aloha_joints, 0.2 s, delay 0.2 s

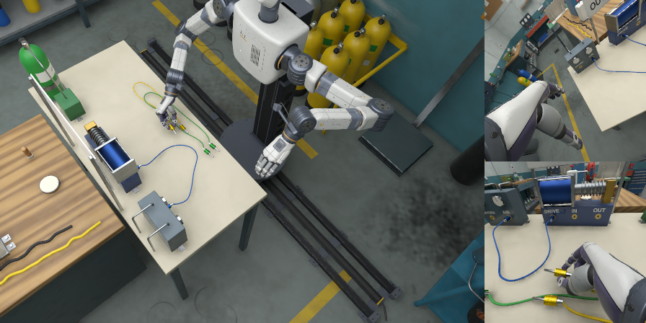R joints 14 39 -39 116 23 -48 75, 506 -91 41, 11 64 -76, 99 -17 0, 5, tips 16 33 124, 16 61 124, 7 45 63, -10 42 56, -22 42 51. L joints 82 103 -61 128 87 -72 28, 400 420 318, 0 0 -100, -100 0 0, 96, tips 15 12 123, 21 -106 124, 4 -106 125, -13 -107 122, -28 -104 102. Torso joints 758. Base. Camera 970 803 1567, -35 -32 -88, -75 65 6
[1.424, 1.794, -1.071, 2.236, 1.524, -1.254, 0.494, 1.00, 0.015, 0.012, 0.123, 0.021, -0.106, 0.124, 0.004, -0.106, 0.125, -0.013, -0.107, 0.122, -0.028, -0.104, 0.102, 0.239, 0.680, -0.676, 2.020, 0.407, -0.845, 1.304, 0.05, 0.016, 0.033, 0.124, 0.016, 0.061, 0.124, 0.007, 0.045, 0.063, -0.010, 0.042, 0.056, -0.022, 0.042, 0.051, 0.758, 0.000, 0.000, 0.000]

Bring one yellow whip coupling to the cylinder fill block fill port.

[1.424, 1.794, -1.071, 2.236, 1.524, -1.254, 0.494, 1.00, 0.015, 0.012, 0.123, 0.021, -0.106, 0.124, 0.004, -0.106, 0.125, -0.013, -0.107, 0.122, -0.028, -0.104, 0.102, 0.192, 0.711, -0.493, 2.095, 0.319, -1.013, 1.483, 0.00, 0.017, 0.044, 0.121, 0.018, 0.050, 0.121, 0.007, 0.044, 0.063, -0.010, 0.043, 0.056, -0.021, 0.041, 0.051, 0.758, 0.000, 0.000, 0.000]
